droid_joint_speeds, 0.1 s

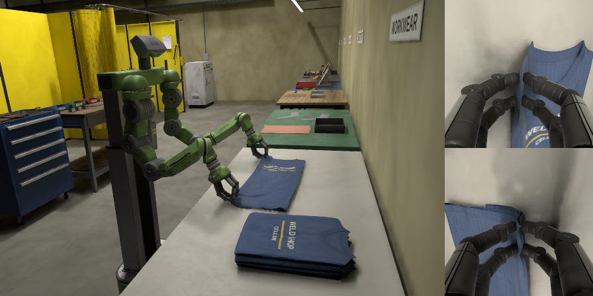R joints 13 -19 48 94 146 114 -44, 533 -284 835, 50 -5 -87, -86 8 -50, 2, tips 18 -9 145, 18 9 145, -18 9 145, -18 -8 145. L joints 18 -5 44 81 154 113 -57, 588 310 834, 50 -4 -87, 86 -8 50, 3, tips 19 11 146, 18 -7 145, -18 -9 145, -18 9 145. Torso joints 619. Base. Camera 862 -1591 1448, -26 93 -28, 97 25 -5

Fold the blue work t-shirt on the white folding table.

[0.00, 0.00, 0.00, 0.00, 0.00, 0.00, 0.00, 0.62, 0.000, -0.049, -0.003, 0.000, 0.041, -0.002, 0.000, 0.046, -0.005, 0.000, -0.050, -0.005, 0.00, 0.00, 0.00, 0.00, 0.00, 0.00, 0.00, 0.61, 0.000, 0.033, -0.002, 0.000, -0.043, 0.001, 0.000, -0.043, 0.001, 0.000, 0.046, -0.005, 0.000, 0.000, 0.000, 0.00]
